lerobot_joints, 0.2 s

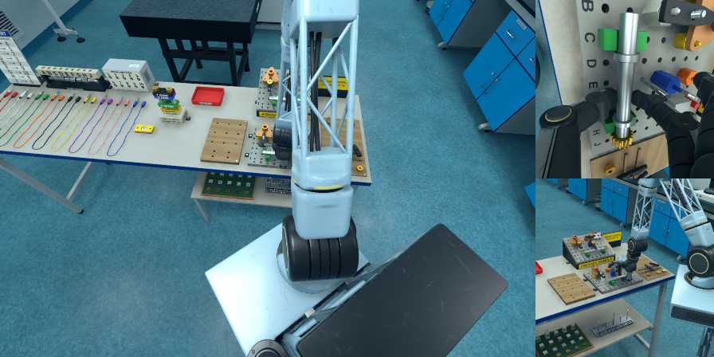R joints 30 35 2 142 16 -22 -5, 495 -252 52, 32 -26 -91, 71 -58 41, 13, tips 0 -20 175, 30 95 176, 0 17 178, -30 95 176. Torso joints 625. Camera -2 165 876, 44 -29 -85, -55 -83 0
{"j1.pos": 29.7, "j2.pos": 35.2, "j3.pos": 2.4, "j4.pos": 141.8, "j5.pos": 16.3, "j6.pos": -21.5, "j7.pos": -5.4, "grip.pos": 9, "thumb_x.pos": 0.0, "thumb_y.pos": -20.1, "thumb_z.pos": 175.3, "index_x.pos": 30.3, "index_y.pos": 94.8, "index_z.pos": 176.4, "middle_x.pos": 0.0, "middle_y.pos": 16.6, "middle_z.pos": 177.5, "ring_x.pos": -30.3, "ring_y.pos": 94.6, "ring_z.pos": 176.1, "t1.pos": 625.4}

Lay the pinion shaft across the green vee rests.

{"j1.pos": 29.7, "j2.pos": 35.3, "j3.pos": 2.4, "j4.pos": 141.7, "j5.pos": 16.3, "j6.pos": -21.6, "j7.pos": -5.4, "grip.pos": 0, "thumb_x.pos": 0.0, "thumb_y.pos": -15.6, "thumb_z.pos": 173.3, "index_x.pos": 30.3, "index_y.pos": 94.7, "index_z.pos": 176.4, "middle_x.pos": 0.0, "middle_y.pos": 8.1, "middle_z.pos": 174.5, "ring_x.pos": -30.3, "ring_y.pos": 94.8, "ring_z.pos": 176.0, "t1.pos": 625.5}
